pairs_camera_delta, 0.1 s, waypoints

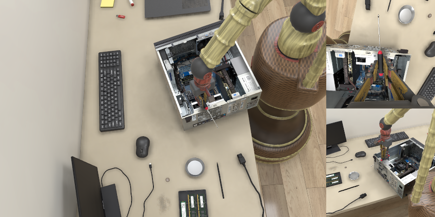R 173 -35 1470, 12 40 91, -90 43 -7, 17. Camera 1541, -12 -41 -90

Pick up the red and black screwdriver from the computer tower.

position x=+0 y=-1 z=-6 rotation rx=-2.6 ry=-7.4 rz=-16.7 grip=-4
